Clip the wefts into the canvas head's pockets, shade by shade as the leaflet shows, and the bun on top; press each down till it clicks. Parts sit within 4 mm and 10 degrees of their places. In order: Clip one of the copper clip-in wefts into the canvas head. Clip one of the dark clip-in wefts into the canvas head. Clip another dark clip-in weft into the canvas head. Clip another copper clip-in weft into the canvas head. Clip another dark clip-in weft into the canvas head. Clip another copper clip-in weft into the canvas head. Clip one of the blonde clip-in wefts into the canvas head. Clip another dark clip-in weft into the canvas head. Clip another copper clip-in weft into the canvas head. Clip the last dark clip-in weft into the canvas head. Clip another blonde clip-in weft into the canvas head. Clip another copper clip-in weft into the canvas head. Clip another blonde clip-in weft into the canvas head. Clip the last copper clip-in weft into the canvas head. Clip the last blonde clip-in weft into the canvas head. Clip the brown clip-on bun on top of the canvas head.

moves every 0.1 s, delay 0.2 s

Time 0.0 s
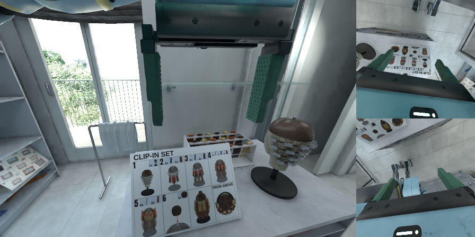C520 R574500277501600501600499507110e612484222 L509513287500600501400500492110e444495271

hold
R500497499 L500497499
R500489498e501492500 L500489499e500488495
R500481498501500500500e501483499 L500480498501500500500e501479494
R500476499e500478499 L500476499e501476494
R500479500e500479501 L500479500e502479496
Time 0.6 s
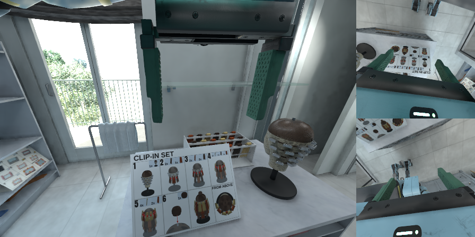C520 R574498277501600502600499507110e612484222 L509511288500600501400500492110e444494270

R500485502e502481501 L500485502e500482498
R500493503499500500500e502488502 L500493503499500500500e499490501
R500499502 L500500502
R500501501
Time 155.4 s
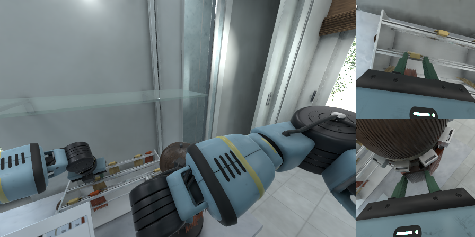C520 R499590317511580559598500481045e565527301 L408608356477586545588499547039e378549268

R501501502 L499505502
R500502501 L499505502
R500502500 L499504502
R500502500
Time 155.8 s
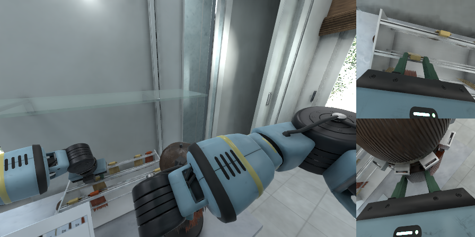C520 R500591318511580559598500481045e566528301 L407610357476586545588500547039e379550269

R500502500 L500500500500500500476
R500502500
R500503500
R500504500
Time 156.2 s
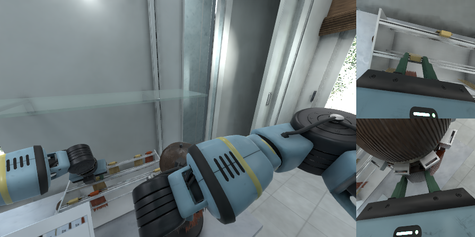C520 R500591318511580559598500481045e566528301 L407610357476586545588500547028e379550269

R500505500
R500505500e498500500
R500504500e499500500
R500500500e502503501
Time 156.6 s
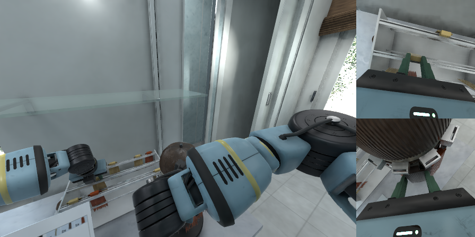C520 R500593318511580559598500481045e565529301 L407610357476586545588500547027e379550269

Re502503501
hold
hold
hold
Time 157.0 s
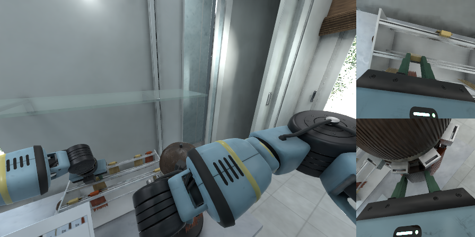C520 R500593318511580559598500481045e566529301 L407610357476586545588500547027e379550269

hold
R500499500500500500514
R500499500500500500505
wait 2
R499500497
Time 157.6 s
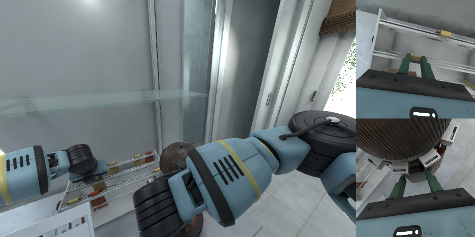C520 R500593318511580559598501481050e566529301 L407610357476586545588499547027e379550269

R498499492
R496496486500497500500
R494492480499494500500
R492489480498489500500
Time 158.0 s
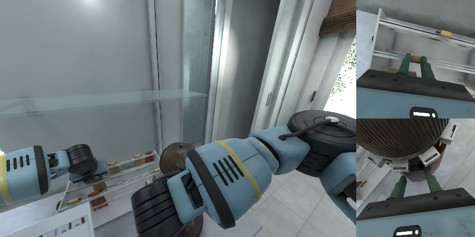C520 R499593316511580559598500481050e565529301 L407610357476586545588500547027e379550269

R490486483498483500500
R489485489498478500504e513490496
R489485494498474500500e520492496
R489485498499472500500e525497497 L500497500
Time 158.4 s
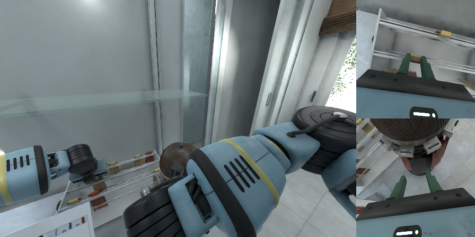C520 R496588308501581559600500498050e566527300 L407610357476586545588499547027e379550269

R490486501500471500500e527500497 L500491500
R490487502501471501500 L500482501501501501500
R490487503501471502500 L500472502503502502500
R491488503501471501500 L503464501507504503500
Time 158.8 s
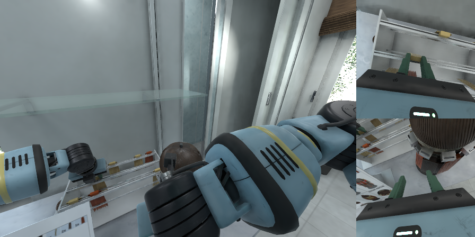C520 R491582307478582553593500538054e575524299 L407609357476586545588499547027e379550269

R491487502502472501500 L506457499511506505500
R492486500501473501500e519505496 L510456493512508505500
R493486499500475501500e515503496 L516459486511510504500
R493485499500478501500e507503498 L523464478508512503500e490487484
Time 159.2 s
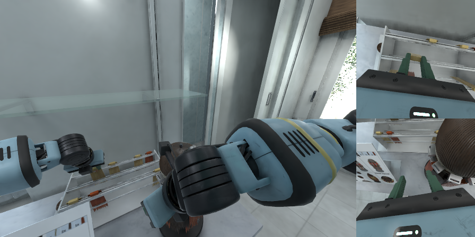C520 R487575308454580539564500577054e588528297 L409591357475578557591499541027e375544264

R494484498500480500500 L530469471505513502500e492487485
R496484498499482499500 L536472466501514500500e494486487
R497484499499483497500 L539475463496516499500e497487491
R497479500500483497500 L541472462493519499500
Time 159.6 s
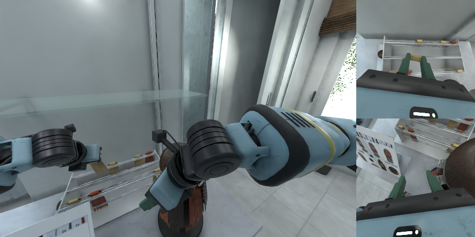C520 R484569307444580524539500592054e591529297 L418577348482571568597499526027e372539259

R498478500499483496500 L541471462492522500500
R499475501499482495500 L539469462492524500500
R499471503500480494500 L537466462492526500500
R498469504501478494500 L535466463493528501500
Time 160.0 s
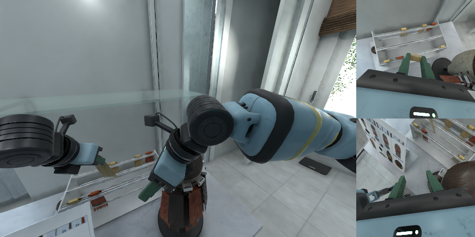C520 R483561307444583508515500599054e589529297 L435565332501576565600500498027e371534255

R498470505501477494500 L532468465495529501500
R497475505501475494500e471489501 L530472468495528501500e505487500
R495482504501475495500 L529478472495526502500e508488505
R494490502502477496500 L529487477496523502500e511491510
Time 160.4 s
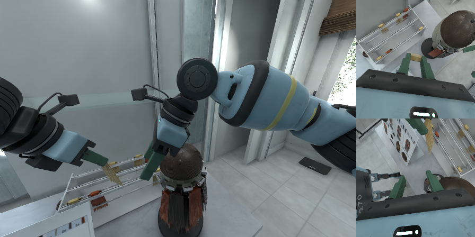C520 R483548309452587491482500598054e579526299 L450551316524581554591501459027e371528254

R492499500502479498500 L529497482496520502500e513492513
R491506497501483499500 L527504487496515502500e513495515
R491512496500487499500 L522510493497510502500
R493513496500491499500 L516512497498506502500
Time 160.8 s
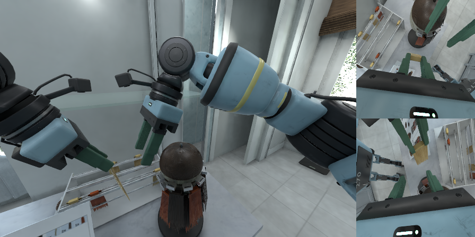C520 R480542309463590478449500586054e567524299 L463545305537585538572500430027e376523257

R495510497501496500500 L510509500499504501500
R497506498501499500500 L505505500
R499503499 L502502500
hold
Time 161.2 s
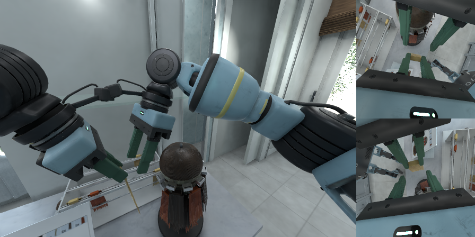C520 R477547308467591473437500578054e562527300 L470549303538587531564500423027e380523262

hold
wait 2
R498505498
R495511496
R494515496
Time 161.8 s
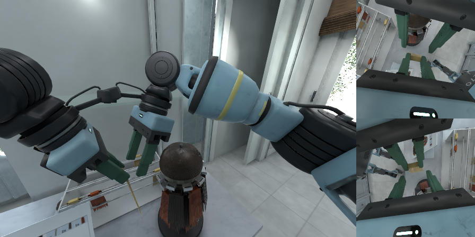C520 R477548308467591473437500578054e562527300 L471549303538587531563500423027e380523263

R495514496
R496512496499501500500
R497510496
R498507498500500500500
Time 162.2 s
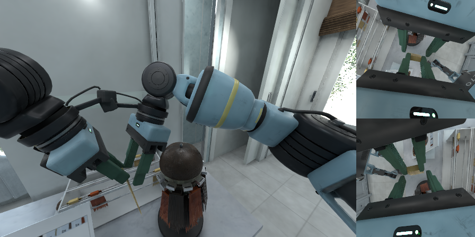C520 R475554306467591473437500578054e562530301 L471549303538587531563500423027e380523263

R498505499
hold
hold
R500500500500500500479
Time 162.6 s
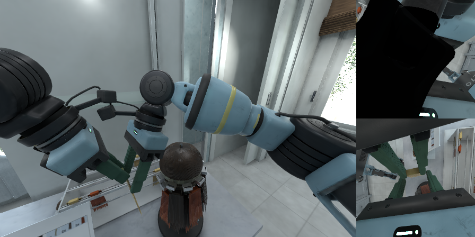C520 R474557305467591473438501578054e562532302 L471549303538587531563500423027e380523263

hold
hold
hold
hold
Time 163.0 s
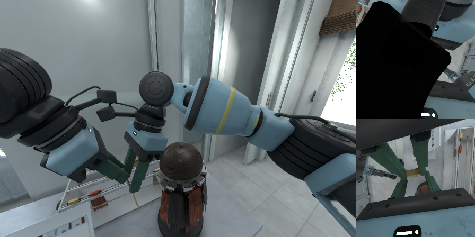C520 R473557305467591473438501578045e562532302 L471549303538587531563500423027e380523263

hold
L500500500500500500515
L500500500500500500512
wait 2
R502502502 L499498499
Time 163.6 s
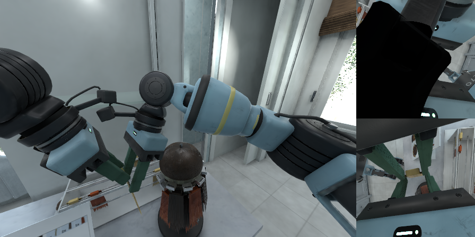C520 R473557305467591473438501578045e562532302 L471549303538587531563500423039e380523263

R506505505 L496493498
R510509509500504500500e512503501 L492489497500498500500
R514513512500509500500e519504501 L487487496500496500500
R513515512500514500500e521506501 L482489498500493500500
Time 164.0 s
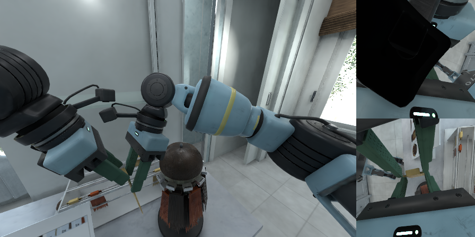C520 R475558306467591473438501578045e563533302 L470548303538587531563500423039e380523262

R510517510500519500500e522505500 L476493500500489500500
R505516507500523501500e521503499 L472501503500486501500
R501514504499526502500e520501498 L470510506500483500500
R498511501499526504500e517497497 L470518510500482500500
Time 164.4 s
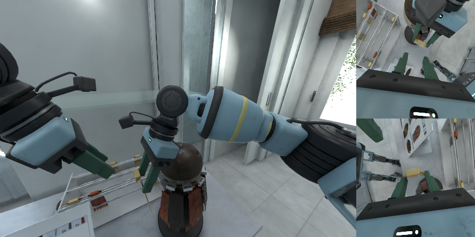C520 R479565311462591480455501589045e571535302 L462544302535587535571500430039e376523257

R496509499500525504500e512495497 L471525512500481500500
R495508497500523504500 L473530513500481500500
R495506497500522504500 L473533514500481500500
R496507498500520504500 L472536515500481501500
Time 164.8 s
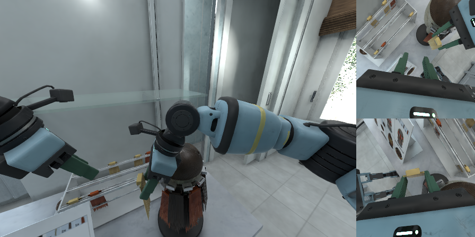C520 R479570311454589496491500600045e579534301 L450551306525587543587499451039e370527251

R497507499500519504500 L472536516501481501500e492513493
R498508499501518504500 L471534515501481500500e493513493
R499507500501518504500 L469531514501481500500e493514493
R501508501501518503500 L468527512501481501500e494512494
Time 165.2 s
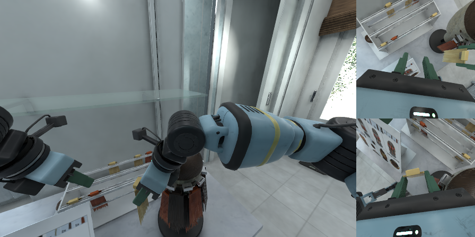C520 R477573310450586511522501597045e581532300 L437566312511587548598499478039e367533248

R502509502501519503500 L468524511500481501500e496510496
R502509503501520502500 L470522510500481500500e497509497
R504511505501521501500 L471522509500481500500e498507498
R504511505501523500500 L472524510500481501500
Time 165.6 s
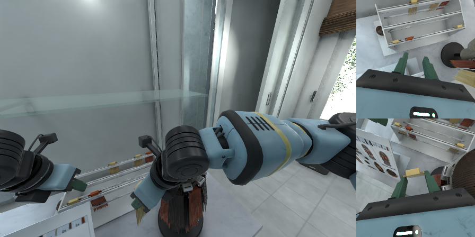C520 R477577311450582527548501587045e581530300 L424578318497587550600500507039e364539245

R505512506500526499500 L473527511500482501500
R504510506498528498500e475493501 L476530511501485500500
R503510505497529498500e472492500 L480531511501488500500
R501508503496529498500e469493499 L485528511501491500500
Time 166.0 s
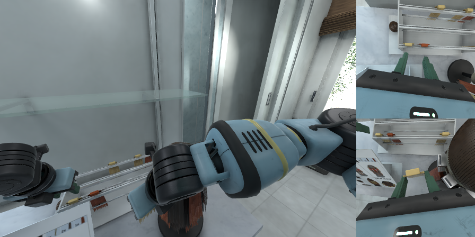C520 R479581313462582543575500566045e575528300 L411589323483587547594500534039e364542246

R499507502495529498500 L491523509501495501500
R498505501495529498500 L495517507
R497504500494528499500 L497511505
R495503499494528500500 L498505503500500500500
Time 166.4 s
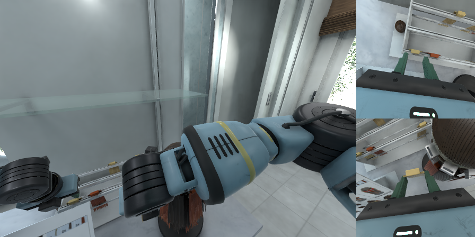C520 R479585315485586549596501527045e562525300 L404601327477586545588499547039e364546248

R495503499495528500500e473501496 L499502501
R495503499495528500500e475500495
R495503501496528501500
R496503502497528501500
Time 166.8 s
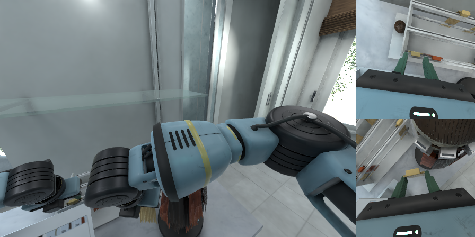C520 R478587315506590543599501485045e549526299 L403604329476586545588500547039e364547249

R498503504498527501500
R501503506500524501500
R505504509501521500500
R508504511501517499500
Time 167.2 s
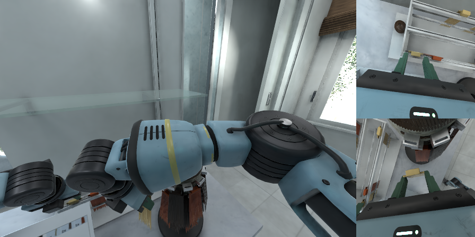C520 R476588315521592532584500445045e540529297 L403604329476586545588500547039e364547248

R511503512501513499500
R511502511501509499500
R509501509
R505500505501502500500
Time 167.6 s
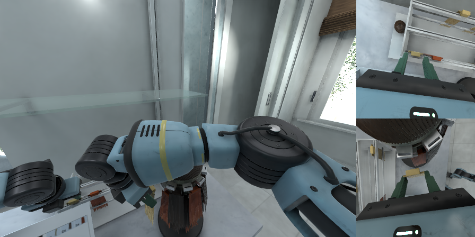C520 R479590320530592526566500425045e539531297 L403604329476586545588500547039e364547248

R502500502e502495499
R500500501500500500500e500497499 L500500500
hold
hold
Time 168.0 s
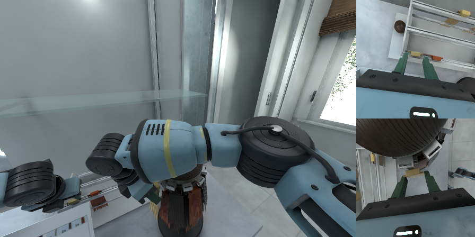C520 R482590322532591526562500422045e540531298 L403604329476586545588500547039e364548248

hold
hold
hold
R502500501 L500502501
R504500503 L499504502
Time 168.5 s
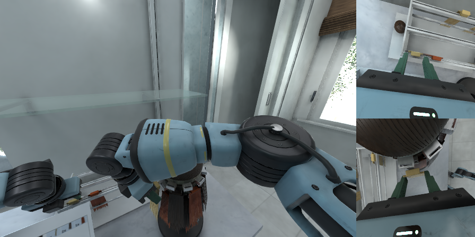C520 R482590322531591526563500422045e540531298 L403604329476586545588500547039e364547249

R504500504 L499505502
R504500503 L499505502
R504500503 L499505502
R504500503 L499505503
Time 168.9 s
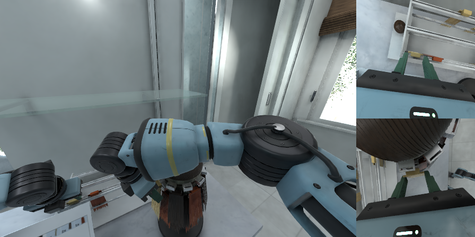C520 R483590323531591525563500422045e541531298 L403606329476586545588500547039e365548249

R504500503 L499505503
R504500503 L498505502
R503500503 L498504502
R502501502 L499504502
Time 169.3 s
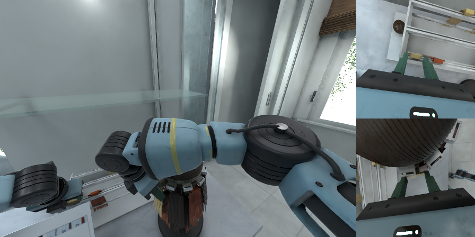C520 R485590325531591526563500422045e542531298 L403608330476586545588500547039e365549250

L499505502
R500502500 L499505502
R500502500
R500503500 L500500501500500500476
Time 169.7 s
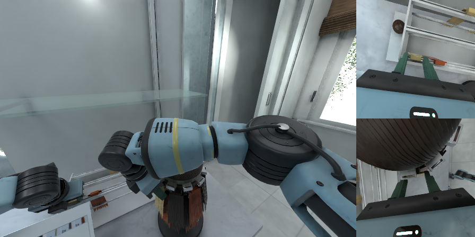C520 R486590326531591526563500422045e543531299 L402610331476586545588500547039e365549250

hold
R500502499 L500500500
R500503499
R500505500
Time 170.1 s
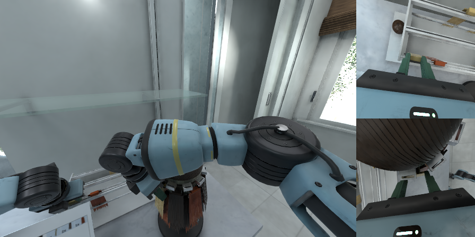C520 R486591326531591526563500422045e543532299 L402610332476586545588500547027e365550250

R500505500
R500505500
R500500500
hold
